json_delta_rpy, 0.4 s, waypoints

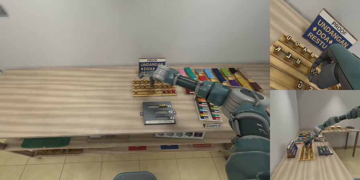R 648 -143 63, 2 1 -100, 100 -1 2, 5, tips 15 32 124, 16 60 126, 6 44 67, -10 39 59, -21 39 54. Base. Camera 131 -7 651, 62 -3 -78, -5 -100 0

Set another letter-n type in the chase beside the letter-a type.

{"arm": {"position": {"x": -82.3, "y": -11.8, "z": 3.5}, "rotation": {"roll": 0.3, "pitch": -5.2, "yaw": -0.8}, "grip": 0.00, "thumb": {"thumb_x": 1.1, "thumb_y": 11.6, "thumb_z": -3.4}, "index": {"index_x": 1.8, "index_y": -11.3, "index_z": -3.6}, "middle": {"middle_x": 0.0, "middle_y": 0.0, "middle_z": -3.2}, "ring": {"ring_x": 0.0, "ring_y": 1.1, "ring_z": -2.8}, "little": {"little_x": 0.2, "little_y": 1.0, "little_z": -1.6}}, "base": {"forward": 0.2, "left": 0.6, "turn_left": 0.0}}
